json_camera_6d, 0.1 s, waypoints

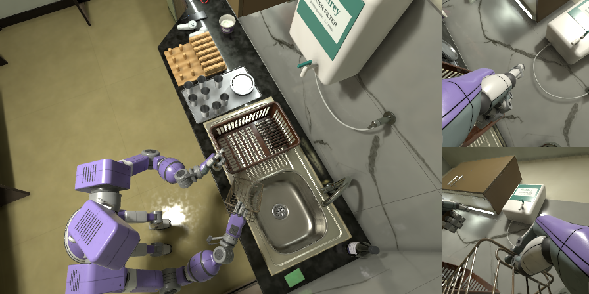R 88 253 1171, 36 -62 69, 19 -68 -71, 0, tips 16 51 120, 24 48 125, 5 39 120, -10 43 56. L 41 79 1201, 97 19 -16, -23 93 -29, 0, tips 65 -95 80, 22 -40 59, 5 -39 59, -12 -37 52. Base. Camera 2293, -2 -35 -94
{"right": {"position": [0.088, 0.253, 1.171], "rotation": [-0.911, -0.393, 0.126, 0.194, -0.677, -0.710], "gripper": 0.000, "thumb": [0.016, 0.051, 0.120], "index": [0.024, 0.048, 0.125], "middle": [0.005, 0.039, 0.120], "ring": [-0.010, 0.043, 0.056]}, "left": {"position": [0.041, 0.079, 1.201], "rotation": [-0.093, -0.316, -0.944, -0.226, 0.930, -0.289], "gripper": 0.000, "thumb": [0.065, -0.095, 0.080], "index": [0.022, -0.040, 0.059], "middle": [0.005, -0.039, 0.059], "ring": [-0.012, -0.037, 0.052]}, "base": [0.000, 0.000, 0.000]}

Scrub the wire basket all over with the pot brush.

{"right": {"position": [0.084, 0.265, 1.189], "rotation": [-0.906, -0.404, 0.122, 0.204, -0.671, -0.713], "gripper": 0.000, "thumb": [0.026, 0.077, 0.102], "index": [0.016, 0.025, 0.112], "middle": [0.005, 0.040, 0.122], "ring": [-0.010, 0.043, 0.056]}, "left": {"position": [0.041, 0.080, 1.202], "rotation": [-0.092, -0.316, -0.944, -0.226, 0.930, -0.289], "gripper": 0.000, "thumb": [0.064, -0.096, 0.080], "index": [0.022, -0.043, 0.057], "middle": [0.005, -0.042, 0.055], "ring": [-0.012, -0.040, 0.050]}, "base": [0.001, 0.000, 0.000]}
